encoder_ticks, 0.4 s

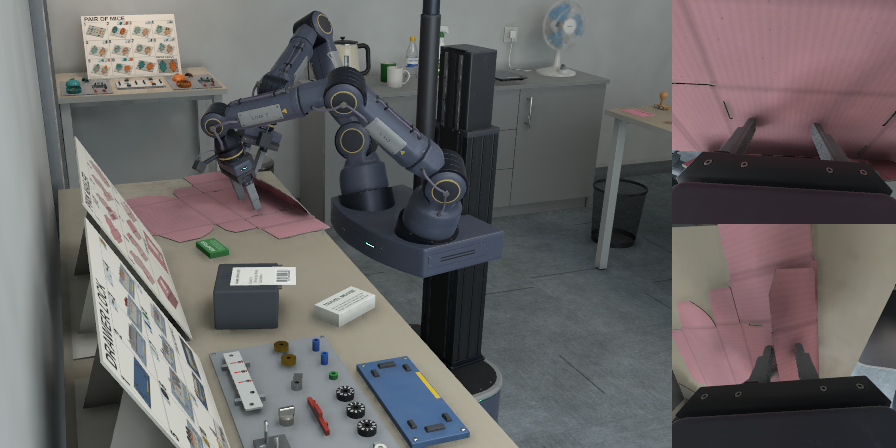R joints 43 13 68 120 -50 53 138, 418 -174 53, 37 0 -93, -93 -1 -37, 30. L joints -30 57 3 60 -8 91 38, 468 -58 17, -33 0 -94, 0 -100 0, 80. Torso joints 353. Base. Camera 1228 1650 659, -48 -80 -35, -86 51 1
2539,2190,2817,3409,1484,2646,3623,30,1711,2693,2087,2727,1952,3078,2478,80,353,0,0,2048

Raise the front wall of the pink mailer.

2498,2239,2772,3410,1419,2639,3668,30,1713,2698,2088,2729,1952,3077,2474,80,352,0,0,2048
